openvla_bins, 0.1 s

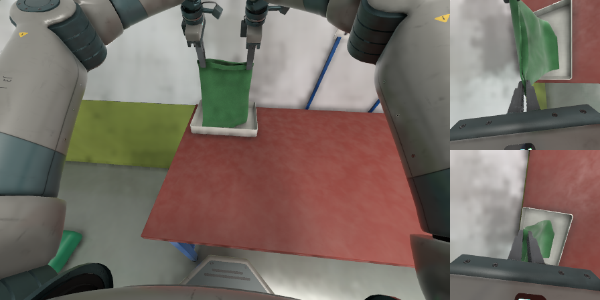R 104 -365 641, 4 32 95, -9 95 -31, 12. L -95 -381 655, 4 32 95, -9 94 -32, 7. Base. Head 5 47. Camera 520, 0 -68 -73

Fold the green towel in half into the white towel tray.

127 127 117 125 128 128 13 127 127 117 125 128 128 9 128 128 128 128 128
